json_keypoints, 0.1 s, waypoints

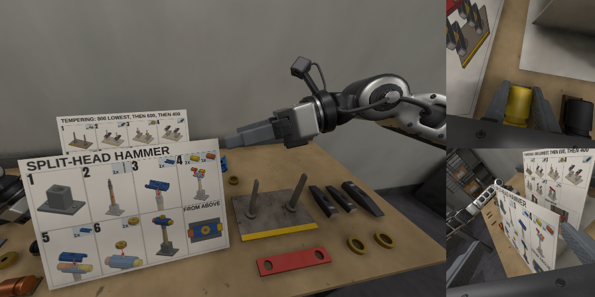R 366 -101 315, 30 88 -37, 84 -43 -34, 110. L 483 386 28, -2 -53 -85, -100 5 0, 31. Base. Head -12 35. Camera 126 -18 461, 80 -17 -57, -21 -98 0
{"right": {"points": [330.0, -206.1, 359.9, 312.0, -72.7, 337.3, 420.7, -128.8, 293.4]}, "left": {"points": [485.9, 449.3, 129.7, 457.7, 387.0, 27.9, 508.3, 384.7, 27.9]}, "base": [0.0, 0.0, 0.000], "head": [-0.210, 0.612]}

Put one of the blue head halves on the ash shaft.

{"right": {"points": [337.7, -212.7, 352.2, 336.4, -88.0, 322.7, 411.7, -126.8, 292.4]}, "left": {"points": [487.0, 449.5, 141.5, 472.9, 386.4, 39.9, 493.0, 385.3, 39.9]}, "base": [0.1, 0.1, 0.000], "head": [-0.207, 0.612]}
